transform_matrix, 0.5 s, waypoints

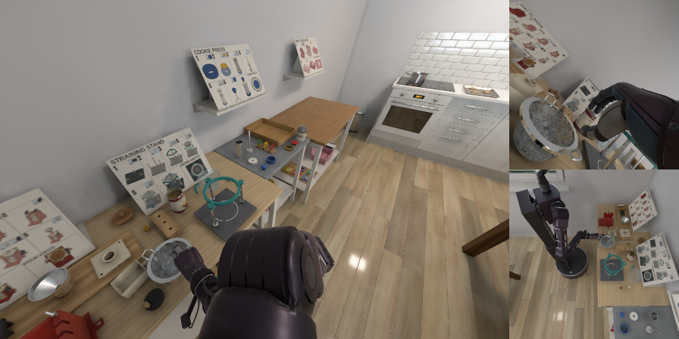R 346 -260 941, 58 -42 -70, 63 -31 71, 30, tips 13 18 105, 20 60 105, 5 61 105, -8 34 55, -18 33 50. Base. Head -77 40. Camera 67 -86 1509, 17 -74 -65, -98 -22 0
matrix: 0.516 0.632 0.579 0.346 0.852 -0.311 -0.421 -0.260 -0.086 0.710 -0.699 0.941; gripper: 0.030; thumb: 0.013 0.018 0.105; index: 0.020 0.060 0.105; middle: 0.005 0.061 0.105; ring: -0.008 0.034 0.055; little: -0.018 0.033 0.050
base: 0.000 0.000 0.000
head: -1.349 0.701

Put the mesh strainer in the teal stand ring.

matrix: 0.621 0.552 0.556 0.340 0.784 -0.445 -0.434 -0.206 0.008 0.705 -0.709 0.900
